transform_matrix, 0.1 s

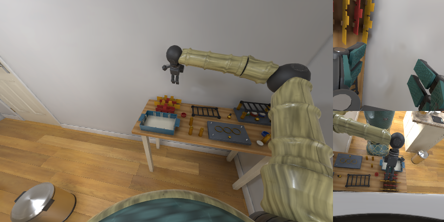R 886 -201 309, 58 -24 -78, 68 -37 63, 82. Camera 134 -13 642, 75 -11 -65, -15 -99 0
matrix: 0.439 0.683 0.584 0.886 0.897 -0.371 -0.240 -0.201 0.053 0.630 -0.775 0.309; gripper: 0.082

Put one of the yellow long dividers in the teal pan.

matrix: 0.390 0.740 0.548 0.895 0.906 -0.415 -0.085 -0.189 0.165 0.529 -0.832 0.278; gripper: 0.068
